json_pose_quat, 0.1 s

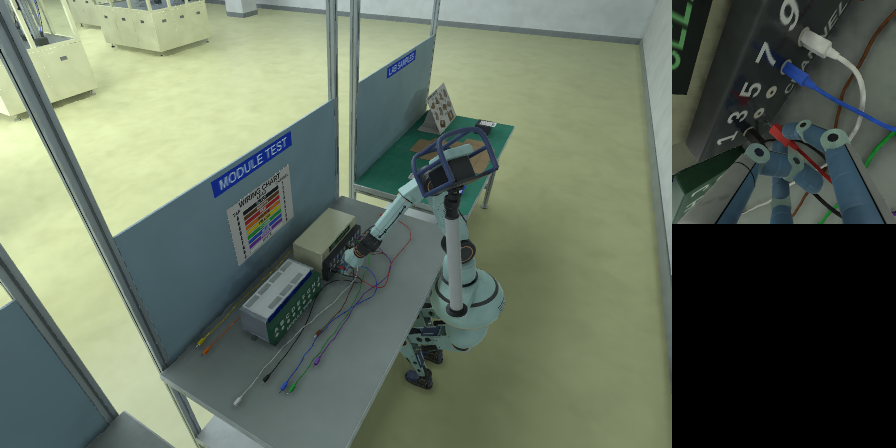R 406 265 59, 52 2 -85, -85 -4 -52, 18, tips 0 28 102, 11 0 143, -11 1 143. Base. Camera -255 1433 1350, 41 -68 -61, -86 -50 -1
{"arm": {"position": [0.406, 0.265, 0.059], "rotation": [0.196, -0.695, 0.665, -0.188], "gripper": 0.018, "thumb": [0.000, 0.028, 0.102], "index": [0.011, 0.000, 0.143], "middle": [-0.011, 0.001, 0.143]}, "base": [0.000, 0.000, 0.000]}

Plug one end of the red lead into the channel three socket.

{"arm": {"position": [0.409, 0.264, 0.060], "rotation": [0.188, -0.691, 0.673, -0.184], "gripper": 0.003, "index": [-0.006, -0.001, 0.135], "middle": [0.006, -0.002, 0.134]}}
